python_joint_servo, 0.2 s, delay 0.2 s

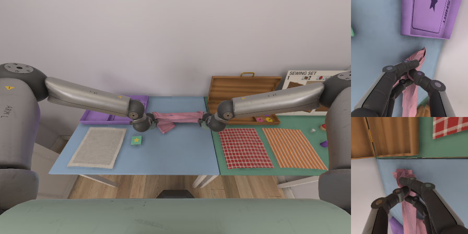R joints 96 39 -125 118 -47 -47 -21, 567 -178 851, 63 0 -78, -78 0 -63, 0, tips 0 -10 143, 23 -12 140, 0 7 149, -23 -6 143. L joints 97 31 -125 117 -52 -47 -12, 565 143 853, 63 0 -78, 78 0 63, 0, tips 0 7 144, 23 10 141, 0 -9 149, -23 5 144. Torso joints 723. Base. Head 0 52. Camera 131 -1 1443, 62 0 -79, 0 -100 0
right.servo_j([1.679, 0.675, -2.180, 2.067, -0.815, -0.826, -0.366])
right.gripper.move(0.000)
right.move_thumb(0.000, -0.010, 0.143)
right.move_index(0.023, -0.012, 0.140)
right.move_middle(0.000, 0.007, 0.149)
right.move_ring(-0.023, -0.006, 0.143)
left.servo_j([1.693, 0.541, -2.178, 2.047, -0.907, -0.819, -0.203])
left.gripper.move(0.000)
left.move_thumb(0.000, 0.007, 0.144)
left.move_index(0.023, 0.010, 0.141)
left.move_middle(0.000, -0.009, 0.149)
left.move_ring(-0.023, 0.005, 0.144)
torso.move(0.723)
base.move(0.000, 0.000, 0.000)
head.move(-0.002, 0.901)

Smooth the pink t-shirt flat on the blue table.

right.servo_j([1.632, 0.685, -2.204, 2.108, -0.774, -0.919, -0.376])
right.move_thumb(0.000, 0.010, 0.131)
right.move_index(0.023, -0.013, 0.140)
right.move_middle(0.000, -0.013, 0.139)
right.move_ring(-0.023, -0.013, 0.139)
left.servo_j([1.644, 0.541, -2.193, 2.087, -0.906, -0.914, -0.176])
left.move_thumb(0.000, -0.015, 0.131)
left.move_index(0.023, 0.011, 0.140)
left.move_middle(0.000, 0.012, 0.139)
left.move_ring(-0.023, 0.012, 0.139)
